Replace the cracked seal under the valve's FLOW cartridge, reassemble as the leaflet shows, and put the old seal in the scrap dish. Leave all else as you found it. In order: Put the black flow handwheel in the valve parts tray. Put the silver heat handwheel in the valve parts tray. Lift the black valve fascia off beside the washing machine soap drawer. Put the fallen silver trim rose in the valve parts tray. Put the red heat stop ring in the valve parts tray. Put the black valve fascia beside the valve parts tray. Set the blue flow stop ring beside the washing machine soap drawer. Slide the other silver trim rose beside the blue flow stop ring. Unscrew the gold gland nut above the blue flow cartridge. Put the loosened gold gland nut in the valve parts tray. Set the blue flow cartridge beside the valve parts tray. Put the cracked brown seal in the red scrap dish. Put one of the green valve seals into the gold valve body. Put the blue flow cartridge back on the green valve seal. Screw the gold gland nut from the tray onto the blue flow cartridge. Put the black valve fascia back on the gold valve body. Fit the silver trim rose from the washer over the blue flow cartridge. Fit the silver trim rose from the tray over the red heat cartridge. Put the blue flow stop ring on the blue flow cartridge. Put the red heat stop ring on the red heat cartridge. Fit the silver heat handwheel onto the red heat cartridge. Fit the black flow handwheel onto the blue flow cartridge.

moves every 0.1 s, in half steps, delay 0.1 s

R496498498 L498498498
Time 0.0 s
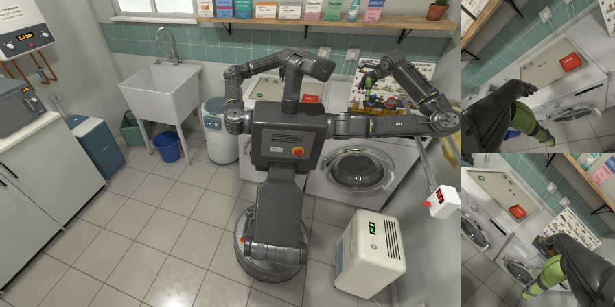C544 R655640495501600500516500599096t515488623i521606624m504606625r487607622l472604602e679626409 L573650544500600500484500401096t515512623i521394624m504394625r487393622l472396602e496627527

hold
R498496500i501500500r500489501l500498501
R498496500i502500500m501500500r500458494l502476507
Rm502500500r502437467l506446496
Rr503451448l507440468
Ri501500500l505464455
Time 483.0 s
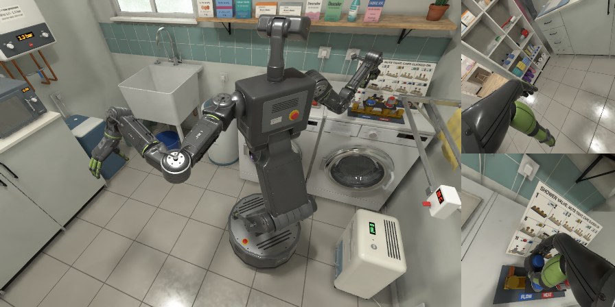C544 R698666568500600500566500575032t515522624i524570625m506568625r490543556l478542551e638669518 L372656401500600500579500561096t515512623i521394624m504394625r487393622l472396602e450628370

R560510439498500500500
R539518459
R519524480
R502518496
hold
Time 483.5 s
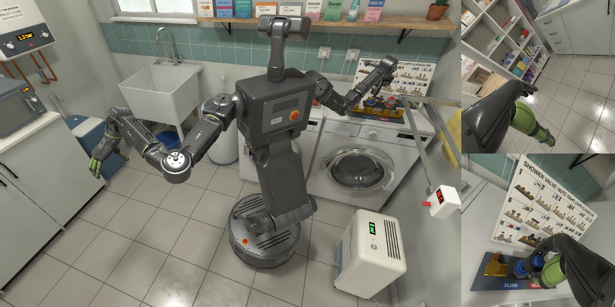C544 R710671556500600500566500575032t515522624i524570625m506568625r490543556l478542551e641669512 L372656401500600500579500561096t515512623i521394624m504394625r487393622l472396602e450628370

R498498502
hold
hold
hold
R496498503
R495496505
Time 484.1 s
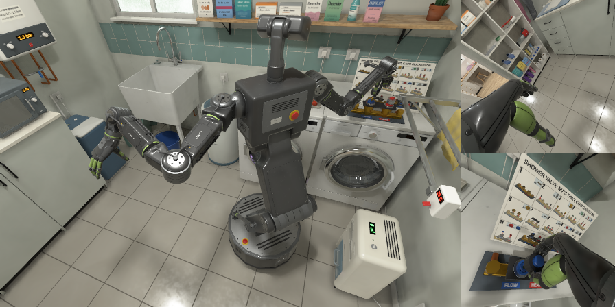C544 R710671556500600499566500575032t515522624i524570625m506568625r490543556l478542551e641669512 L372656401500600500579500561096t515512623i521394624m504394625r487393622l472396602e450628370

hold
hold
hold
R502508498504500502500
R504520497505500505500t504533488i497481494m500486495
R502526498
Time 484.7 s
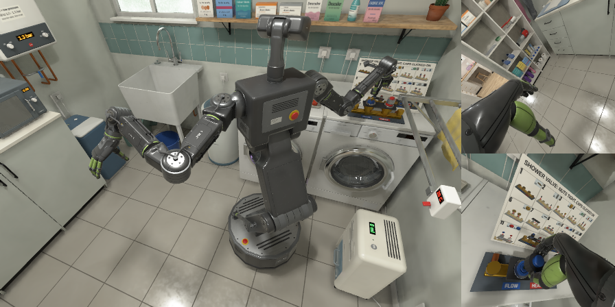C544 R710671556500600501566500575032t515522624i524570625m506568625r490543556l478542551e641669512 L372656401500600500579500561096t515512623i521394624m504394625r487393622l472396602e450628370

R500524502
R498514502
hold
hold
hold
R500500502
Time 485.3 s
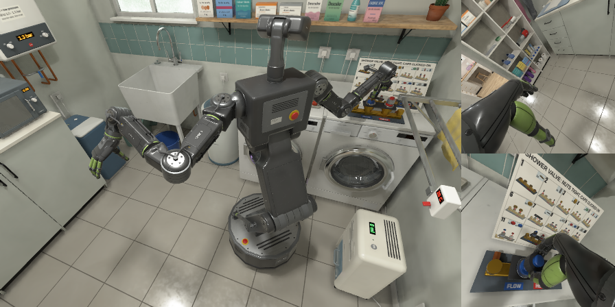C544 R710676556498600502566500575032t515522624i524570625m506568625r490543556l478542551e640671512 L372656401500600500579500561096t515512623i521394624m504394625r487393622l472396602e450628370

R501502504
R500506504
R498506502
R498510502
R500514502
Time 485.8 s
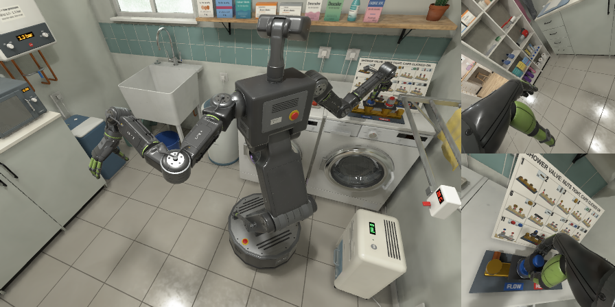C544 R711678556498600502566500575032t515522624i523570625m506568625r490543556l478542551e639671512 L372656401500600500579500561096t515512623i521394624m504394625r487393622l472396602e450628370

R500516504
R500516504
R500510504
R500510504
R500510504
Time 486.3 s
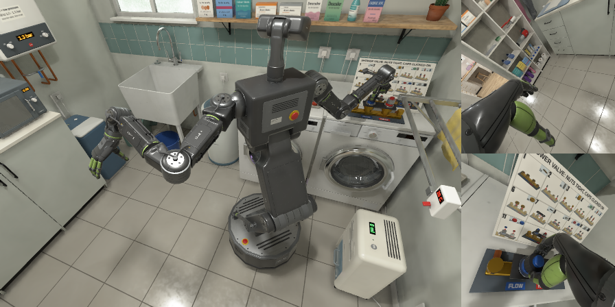C544 R710681556498600502566500575032t515522624i523570625m506568625r490543556l478542551e638673511 L372656401500600500579500561096t515512623i521394624m504394625r487393622l472396602e450628370

R500512504
R500514504
R500518504
R500522504
R501502504500500500500t504534489i498482495m500488496
